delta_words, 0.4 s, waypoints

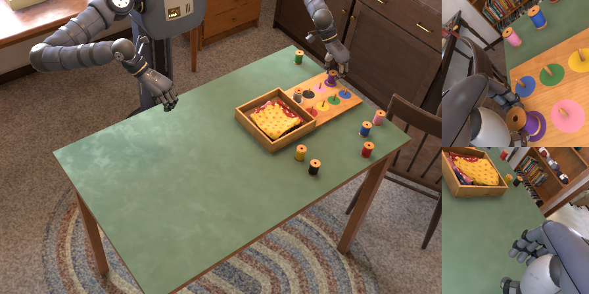R -136 1138 1182, 8 100 -3, 94 -9 -34, 29, tips 15 25 124, 21 69 125, 4 69 125, -13 70 121, -27 72 110. L 494 1247 1485, 0 100 0, -75 0 66, 26, tips 14 -25 124, 24 -67 125, 6 -66 125, -10 -43 56, -22 -41 51. Base. Camera 1310, 3 75 66, 100 -4 0

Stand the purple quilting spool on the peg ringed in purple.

R right 0 tipaway 0 close 1t500500500i500501499l500500500 L left 1 down 4 tipaway 0 close 15t500497500i500501500m500501500r500500500l500500500 B500500500
